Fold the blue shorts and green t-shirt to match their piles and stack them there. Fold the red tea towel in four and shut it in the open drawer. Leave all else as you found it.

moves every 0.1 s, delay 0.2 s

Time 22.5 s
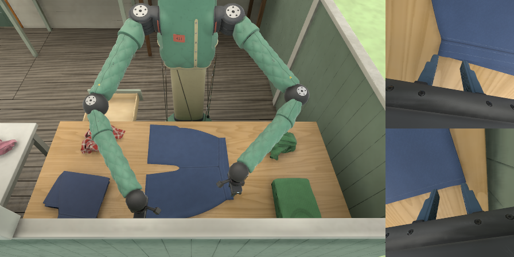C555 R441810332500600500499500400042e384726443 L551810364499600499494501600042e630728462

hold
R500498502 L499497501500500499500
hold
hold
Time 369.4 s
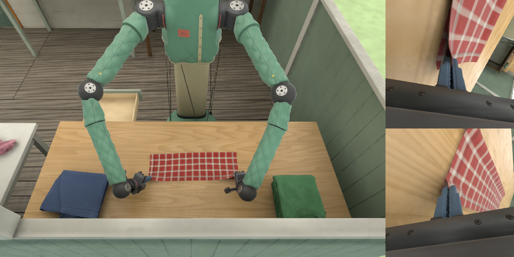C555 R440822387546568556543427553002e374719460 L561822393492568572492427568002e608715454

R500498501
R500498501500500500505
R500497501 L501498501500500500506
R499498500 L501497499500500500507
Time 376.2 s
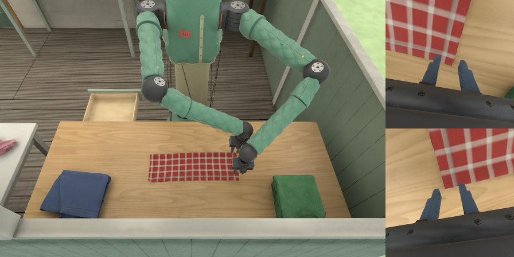C555 R563814426494600500400494501034e455697443 L563814392494600500600506499034e644697473

R499504501 L499504501
R499510500 L499510500
R499515499 L500516500
R499517498 L500517499e489516494
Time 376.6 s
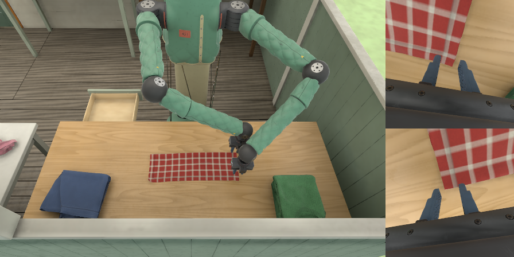C555 R563816426494600500400494501034e456699443 L562816392494600500600506499034e643699472

R499516499 L499516500e489515494
R499512501 L498511500500500501500e490511494
R499509502 L499510502
R500505501 L499506501
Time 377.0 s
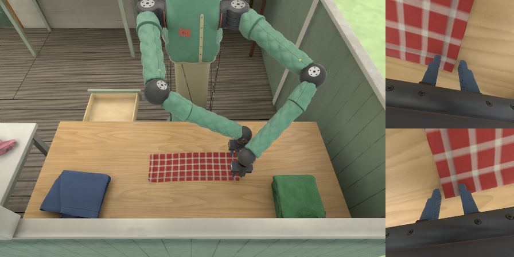C555 R562823425494600500400494501034e457704444 L563824392493600500600507499034e641702471

R500503501 L499503502
R499502501
L499503502
R499501501500500501500 L499503502500500500500
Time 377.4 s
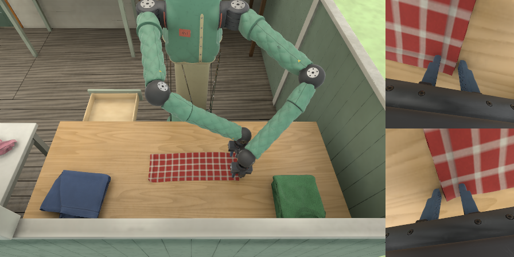C555 R563825425494600500400494501034e458705444 L563825392493600500600507499034e641703471

hold
hold
R498501501500500501496 L498502502500500501496
R497501501500500501491 L497502502500500502491
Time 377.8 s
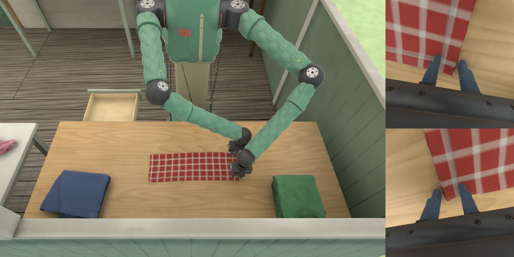C555 R563825425494600500400494501034e458705444 L563825392494600500600506499034e640703471

R496501501500500502500 L496502502
R495501501500500502492 L495502502500500502493
R493501501500500502500 L494502502500500503500
R493501501500500503493 L494502501500500503493
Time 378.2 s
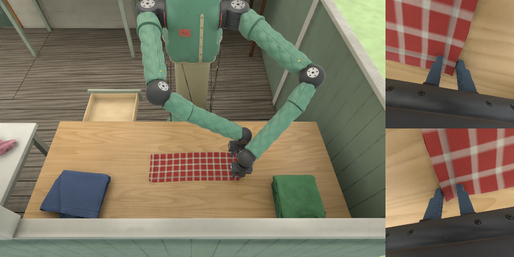C555 R563825425492600500400492501021e459705444 L562825392492600500600508499021e641704471

R493501501500500504500 L493502502500500503500
R494501502500500504495 L493502501500500504494
R494501502500500505500 L493502501500500505500
R494501501500500505495 L495502501500500505495
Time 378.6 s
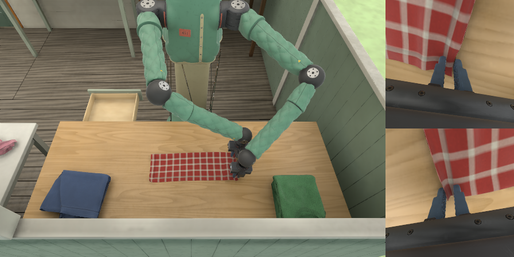C555 R561825425489599500401489500012e459705444 L561825392489599500599511500012e641705472

R495501501500500505500 L495502502500500505500
R496501501500500504500 L496502501500500504500
hold
hold
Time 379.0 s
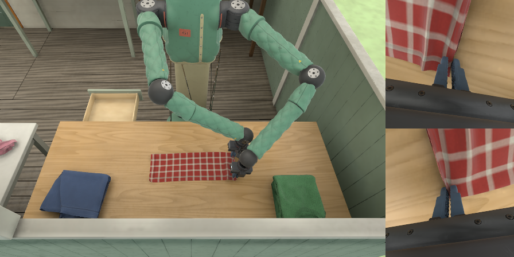C555 R560825425482598500402482501006e462704444 L560825392483599500599517500009e643706473

hold
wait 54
R498501502500500499500 L497502501500501500500
R498500502500500498500 L497501501500501498500
R498498501500500497500 L497499501499500497500
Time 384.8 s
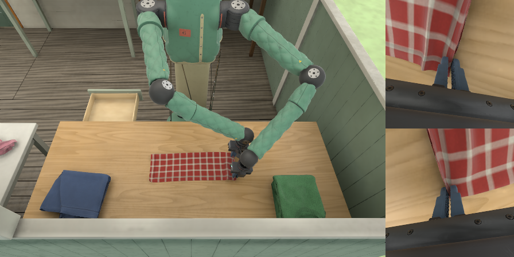C555 R560825425482598500402482501005e462704444 L560825392482598500598518500008e643707473

R498495501500500497500 L498497501499500497500
R497493501500500496500e496501499 L498494501500500496500
R496489502500500496495 L496490501500500495495e489495491
R495487502500500496500 L494487502500500496500e488494490
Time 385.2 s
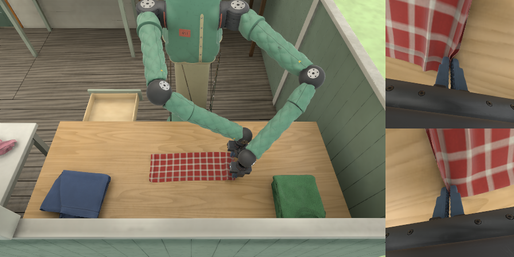C555 R559824425487599500401487501004e458703444 L559824392486599500599514499005e642705472

R495488502500500496500 L494487501499500496500
R494491501500500497500 L495490502
R496494501 L497493501500500498500
R499497501 L499497501
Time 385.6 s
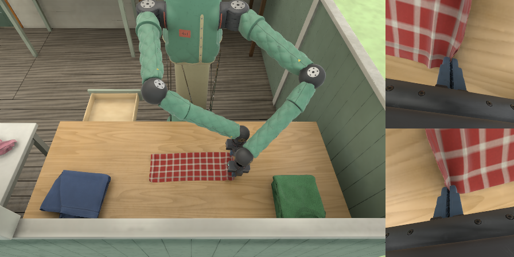C555 R557820425492600500400492501003e453700442 L557820392492600500600508499003e640701470

hold
hold
hold
hold
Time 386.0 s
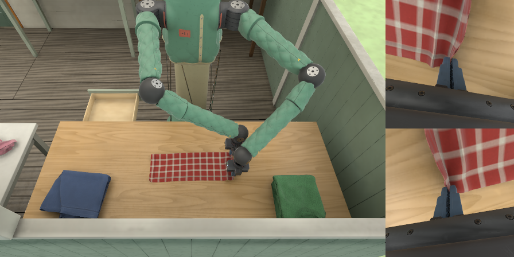C555 R557819425493600500400493501003e452699442 L557819392493600500600507500003e639700469

hold
hold
R498498501
hold
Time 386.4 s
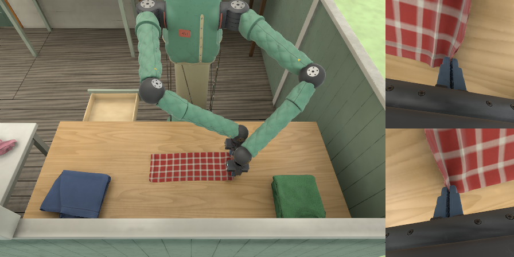C555 R557819425493600500400493501003e452699442 L557819392493600500600507500003e639700469

R498499501
hold
hold
R499498501
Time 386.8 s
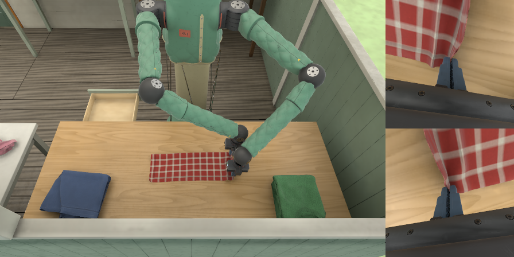C555 R557819425493600500400493501003e452699442 L557819392493600500600507500003e639700469

Le496513499
Le500522503
Le501529505
Le502532507
L499498501e500530506
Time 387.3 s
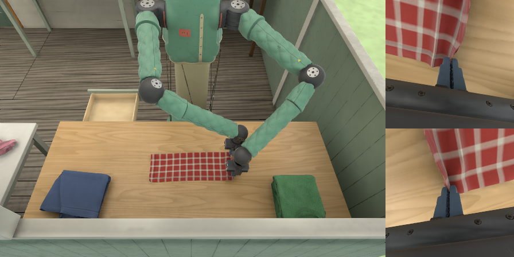C555 R557819425493600500400493501003e452699442 L557819392493600500600507499003e641706472

Le499530506
Le499531507
Le498530507
Le497528506
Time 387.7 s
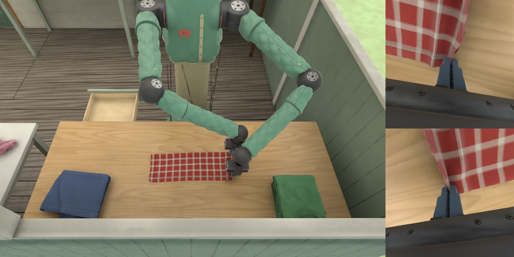C555 R557819425493600500400493501003e452699442 L557819392493600500600507500003e644717476

Le496528506
Le495530507
R498496501 L497497501e493525504
R494492501500500499500 L494492501500500499500e491514498
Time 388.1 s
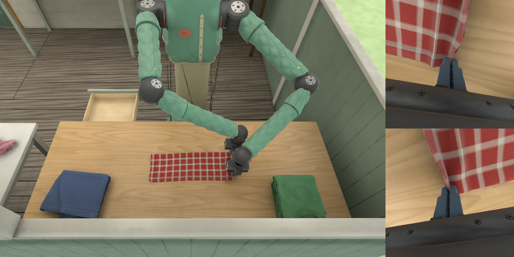C555 R557819425493600500400493501003e452699442 L557819392493600500600507500003e644727480

R490485501500500497500 L490485501500500497500e490502492
R485479501500500496500 L485478501500500496500e487495487
R481476501500500495500 L481475501500500495500e485493485
R479475501500500495500 L481475501500500495500e483493484
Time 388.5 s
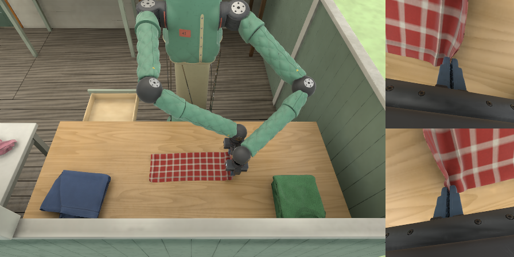C555 R554815425496600500400496501003e445695442 L554815392496600500600504500003e642729479

R479477501500500495500 L480477501500500495500
R480478501500500495500 L479477501500500495500
R479478501500499495500 L479478501500500495500
R477478501500499495500 L477479501500500495500
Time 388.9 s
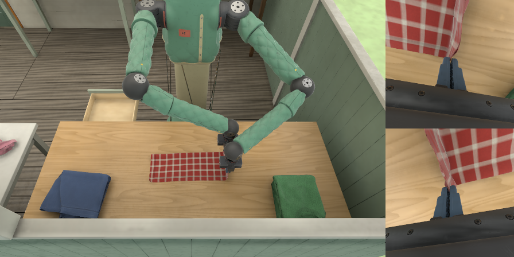C555 R545805425503600500400503501003e431689441 L546805392503600500600497500003e637724473

R475480501500500495500e468495504 L476479500500500494500e484499489
R474480501500500495500e468494505 L474479500500500494500e472494480
R475481500500500495500e467497506 L474481501500500494500e472489480
R475482500500500495500e466499507 L473481500500500495500
